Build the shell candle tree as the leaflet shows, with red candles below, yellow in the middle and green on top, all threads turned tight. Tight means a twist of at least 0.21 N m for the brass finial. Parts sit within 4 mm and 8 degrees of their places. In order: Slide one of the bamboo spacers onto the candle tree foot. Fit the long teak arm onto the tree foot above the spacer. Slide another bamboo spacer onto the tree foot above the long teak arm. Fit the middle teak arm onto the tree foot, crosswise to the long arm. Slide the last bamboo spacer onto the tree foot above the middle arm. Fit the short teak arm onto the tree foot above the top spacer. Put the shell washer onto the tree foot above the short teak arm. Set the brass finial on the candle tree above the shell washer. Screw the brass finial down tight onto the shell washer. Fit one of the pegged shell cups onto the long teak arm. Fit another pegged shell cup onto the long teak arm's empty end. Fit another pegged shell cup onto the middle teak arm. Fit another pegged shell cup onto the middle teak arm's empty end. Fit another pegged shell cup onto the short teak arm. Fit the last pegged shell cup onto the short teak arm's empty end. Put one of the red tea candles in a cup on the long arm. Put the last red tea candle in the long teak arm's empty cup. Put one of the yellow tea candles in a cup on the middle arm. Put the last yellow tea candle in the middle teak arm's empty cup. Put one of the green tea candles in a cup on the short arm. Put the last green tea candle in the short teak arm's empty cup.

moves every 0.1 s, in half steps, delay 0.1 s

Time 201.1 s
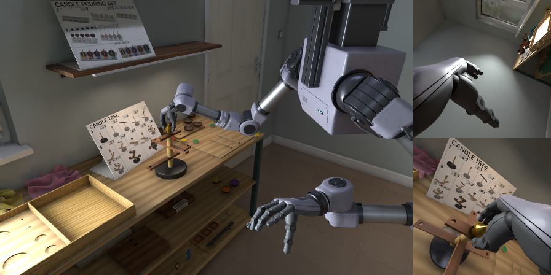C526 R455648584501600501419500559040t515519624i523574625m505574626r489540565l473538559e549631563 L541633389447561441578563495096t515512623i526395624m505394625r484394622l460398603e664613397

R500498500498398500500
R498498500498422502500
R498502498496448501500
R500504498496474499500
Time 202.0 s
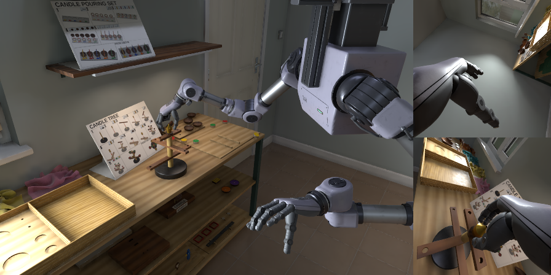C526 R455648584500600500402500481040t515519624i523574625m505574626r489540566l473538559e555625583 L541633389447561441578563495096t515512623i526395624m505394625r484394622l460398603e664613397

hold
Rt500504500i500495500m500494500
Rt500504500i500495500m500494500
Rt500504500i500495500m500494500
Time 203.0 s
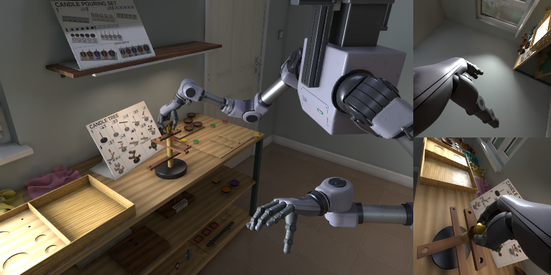C526 R455648584500600500402500481023t515526624i522565625m505564625r489540564l473538558e555625583 L541633389447561441578563495096t515512623i526395624m505394625r484394622l460398603e664613397

R500498500500528500500i499485495r500500497l500500498
R500498500502530500500t504531488m500484493l500500498
R500500502502524500500r500500497l500500498
R500500502500526500500r500501497l500501498
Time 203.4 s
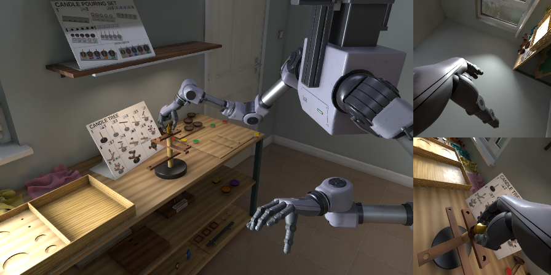C526 R455648584500600500400500497022t514527624i522564625m505564625r489540561l473538555e555627580 L541633389447561441578562495096t515512623i526395624m505394625r484394622l460398603e664613397

R500500502500530500500
R500498500500522500500r500501498l500501498
hold
hold
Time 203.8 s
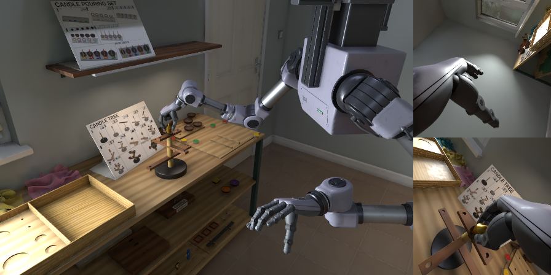C526 R455648584500600500401500515022t513527624i522564625m505564625r488541558l473539553e555629575 L541633388447561441578563495096t515512623i526395624m505394625r484394622l460398603e664613397

R500500502500520500500t506531488r500501499l500501498
R500500502500536500500
R500500500502526500500
hold
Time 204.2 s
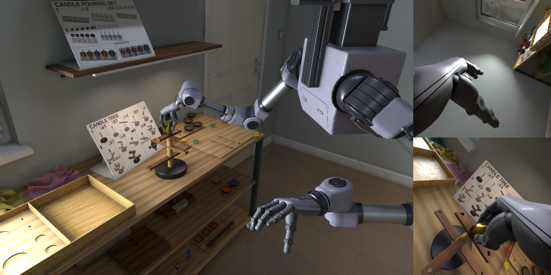C526 R455648584500600500404500528022t514527624i522564625m505564625r488542556l472540551e554630572 L541633389447561441578563495096t515512623i526395624m505394625r484394622l460398603e664613397

R500500500500502500500
hold
hold
R500500500500518498500
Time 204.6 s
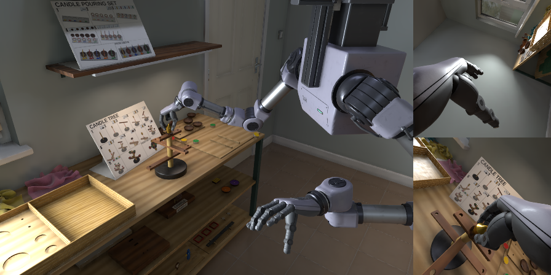C526 R455648584500600500405500532022t514527624i522564625m505564625r488542556l472540551e553630571 L541633389447561441578563495096t515512623i526395624m505394625r484394622l460398603e664613397

R500500500500534500500
R500500500500526500500
hold
Rt507531488r500501499
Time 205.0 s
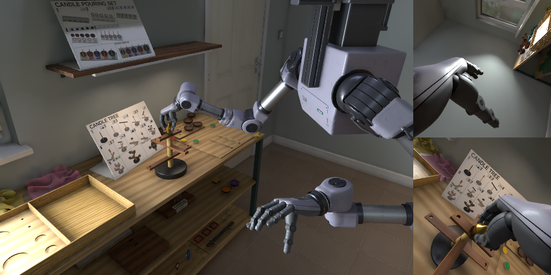C526 R455648584500600500411500546022t514527624i522564625m505564625r488542556l472540551e552631566 L541633389447561441578563495096t515512623i526395624m505394625r484394622l460398603e664613397

hold
R500500500500504500500
R500500500500520500500
R500500500500534500500
